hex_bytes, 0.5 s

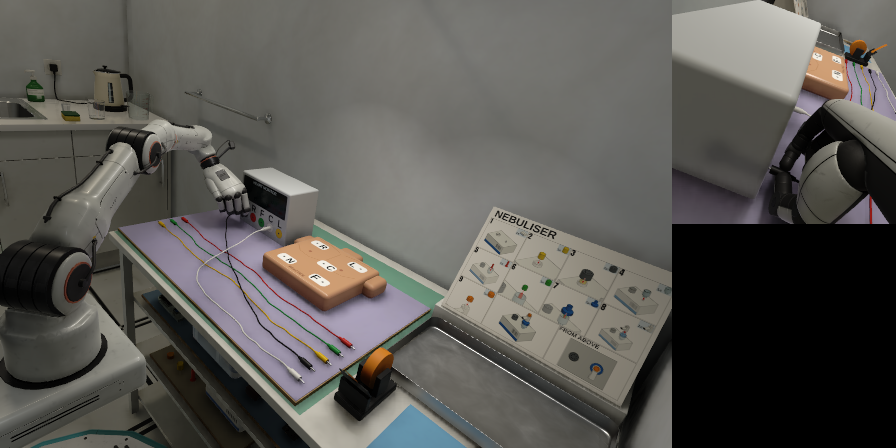R -255 577 1294, 21 95 22, 70 0 -71, 0, tips 24 53 155, 26 78 157, 10 64 89, -15 61 79, -31 60 72. Base. Camera 1424, 7 39 92, 99 -16 0

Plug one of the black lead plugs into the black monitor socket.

8457FC81E800800800FFE81585D7CC8187B47C1800800800800800800800800800800800800
